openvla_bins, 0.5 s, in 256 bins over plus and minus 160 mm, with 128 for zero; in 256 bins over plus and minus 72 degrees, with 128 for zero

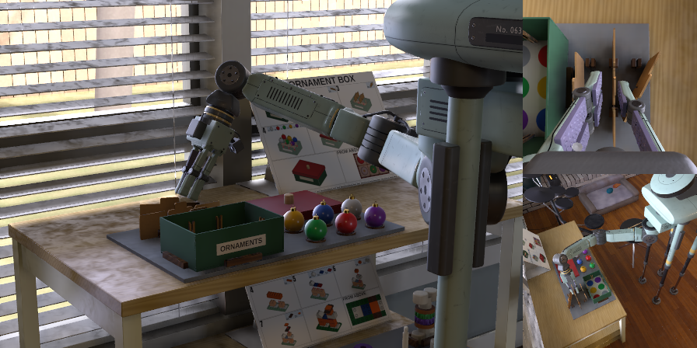R -154 28 1795, -41 91 -7, -57 -19 80, 20. Base. Camera 558, 0 -97 -24

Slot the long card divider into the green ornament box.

119 149 133 128 127 128 43 128 128 128
